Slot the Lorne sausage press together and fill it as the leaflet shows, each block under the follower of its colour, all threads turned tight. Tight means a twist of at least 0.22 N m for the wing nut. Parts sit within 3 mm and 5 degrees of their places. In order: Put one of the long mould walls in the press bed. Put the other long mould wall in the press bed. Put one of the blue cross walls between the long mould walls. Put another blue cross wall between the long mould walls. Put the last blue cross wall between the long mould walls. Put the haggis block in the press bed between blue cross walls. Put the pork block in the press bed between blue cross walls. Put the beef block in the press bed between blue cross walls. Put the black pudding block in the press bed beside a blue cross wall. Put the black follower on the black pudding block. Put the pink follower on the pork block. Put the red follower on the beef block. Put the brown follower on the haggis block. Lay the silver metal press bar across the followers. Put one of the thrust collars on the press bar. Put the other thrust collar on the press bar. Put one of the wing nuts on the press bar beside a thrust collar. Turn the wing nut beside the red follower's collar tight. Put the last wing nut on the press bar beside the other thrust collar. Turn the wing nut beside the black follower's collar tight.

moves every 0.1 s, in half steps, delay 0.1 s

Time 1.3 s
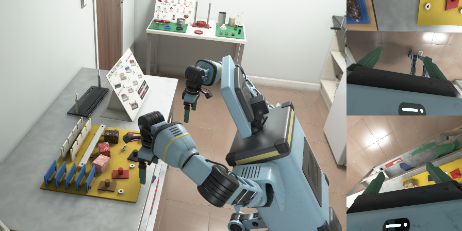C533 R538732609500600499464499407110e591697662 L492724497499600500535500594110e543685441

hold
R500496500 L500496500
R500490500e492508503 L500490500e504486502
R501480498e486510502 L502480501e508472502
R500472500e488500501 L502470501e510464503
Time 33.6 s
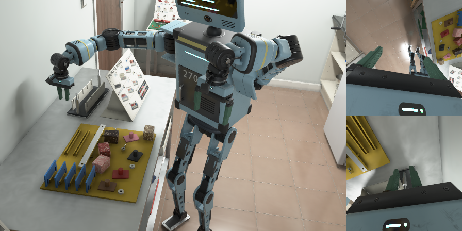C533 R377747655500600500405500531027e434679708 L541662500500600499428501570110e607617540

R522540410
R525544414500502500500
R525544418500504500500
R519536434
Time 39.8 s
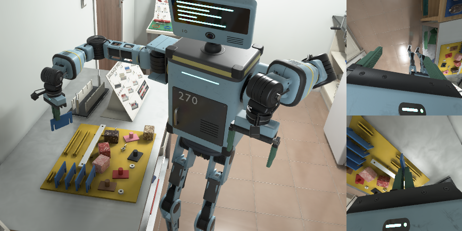C533 R384735597499600499429500571005e422673661 L563662448500600499416500554110e619616500

R499466602503532499500
R501474603502534501500
R500482605500534500500e546498565
R501490607501534498500e547502559
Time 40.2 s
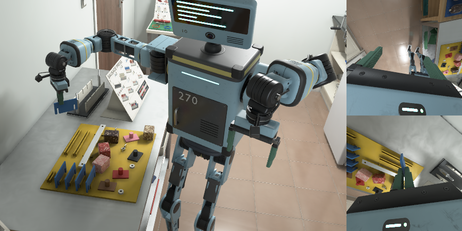C533 R384728619499600500450500586005e431670678 L563662448500600499416500554110e619616500

R501496607501534498500e550500556
R501500607502534501500
R499498606500534500500
R498500608500534500500
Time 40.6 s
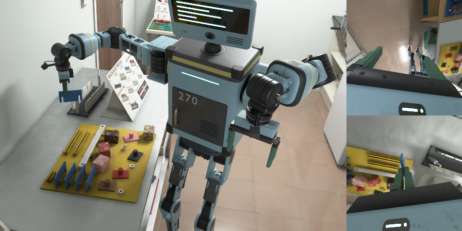C533 R384727643500600500474500597005e442670690 L563662448500600499416500554110e619617500

R500500609502536501500e545500536
R501500607502536501500e542504532
R501502607500534500500e537500525
R500512605501532498500e531500520
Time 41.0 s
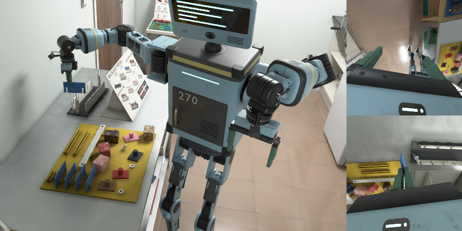C533 R383727667500600500501500600005e453670699 L563661448500600499416500554110e619616500

R500530596503530499500e524506514
R500558572502524501500e515512510
R499582547502516501500e504518502
R498574521
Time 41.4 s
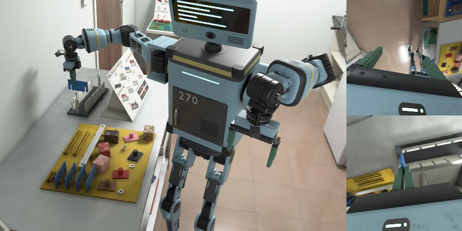C533 R383737685501600500521500598005e458671702 L563662448500600499416500554110e619616500

R500554504
R501528498
R501508498
hold
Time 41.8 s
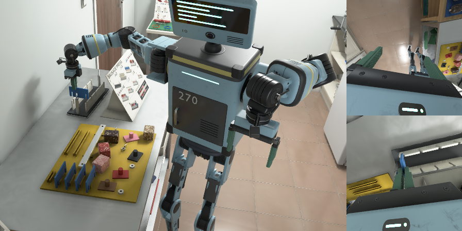C533 R383747687500600501523499597005e457673701 L563662448500600499416500554110e619616500

hold
R500510504496502500500
R499520506495502502500
R500520504
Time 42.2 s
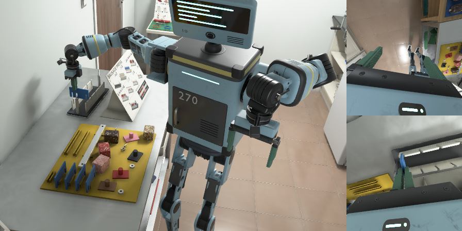C533 R383749688500600499524501597005e457674701 L563662447500600499416500554110e619616500

R500518500
R501518498498500499500
R500522500
R499534502e496516496
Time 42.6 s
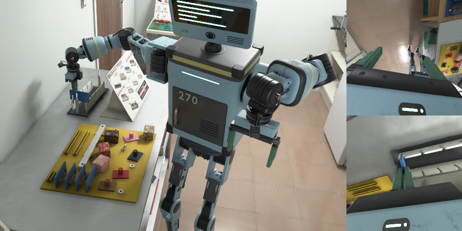C533 R383753688500600497524503597005e456675701 L563662447500600499416500554110e619616500

R500546500
R500550500
R500548500
R502538501
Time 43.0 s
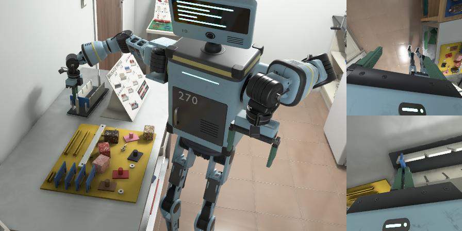C533 R383763688500600497524503597005e454678699 L563662448500600499416500554110e619616500

R502526501
R501514503
hold
hold
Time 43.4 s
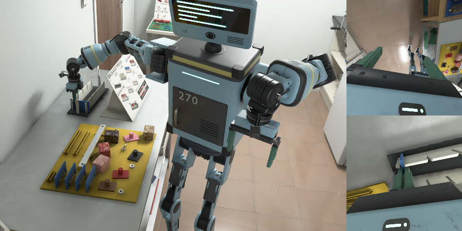C533 R383768687500600497524503597005e453680698 L563662447500600499416500554110e619616500

hold
R501504503502500501511
hold
hold
R498500499
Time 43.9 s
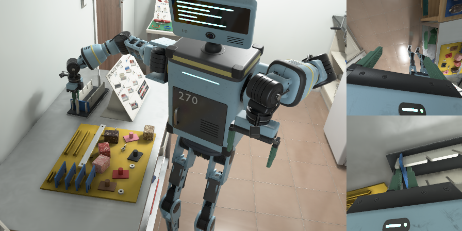C533 R383768688499600498524502597016e453680698 L563662448500600499416500554110e619616500

R499484497
R501458498e511492510
R502440501e518488513
R500434500e513484511
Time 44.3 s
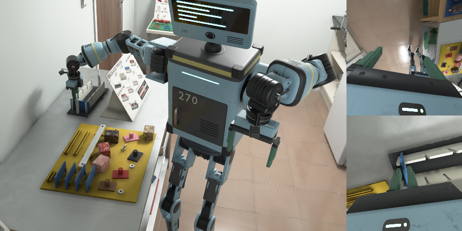C533 R383762688499600498524502597016e454679699 L563662448500600499416500554110e619616500

R500432500498500499512e513482509
R499426497498500499500e512480508
R501434476501492498500e509482504
R504450437500480500500
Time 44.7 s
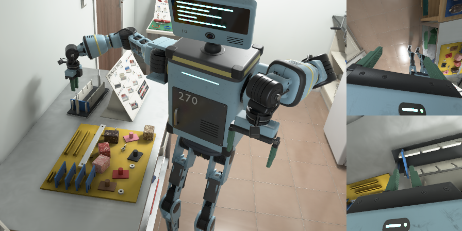C533 R383746687499600497523503597028e458674702 L563662448500600499416500554110e619617500

R507470410500470500500
R508488397501466498500
R508498393501464498500e469502480
R508502393500464500500e466506479
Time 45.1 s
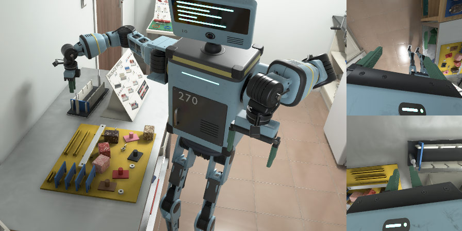C533 R385741667500600498500502600028e455671700 L563662447500600499416500554110e619616500

R508502393498466499500e461502472
R509500395498466499500e456500467
R509502395500464500500e454502462
R508498393500464500500e451502456
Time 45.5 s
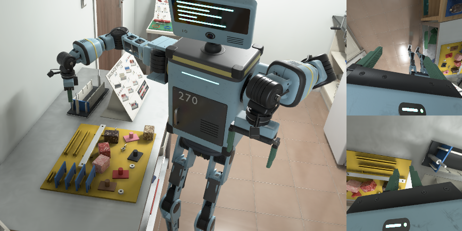C533 R387741644500600498473502596028e447672694 L563662448500600499416501554110e619617500

R510504394501464498500
R508504393500464500500
R509510395500466500500
R509516395500466500500
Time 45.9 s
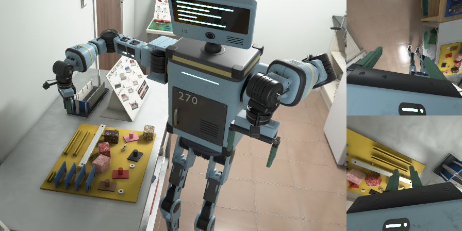C533 R389741620501600499448501585028e435672683 L563662448500600499416501554110e619616500

R509520395500466500500
R508524397498466499500
R508528397498466499500
R510530398499466502500
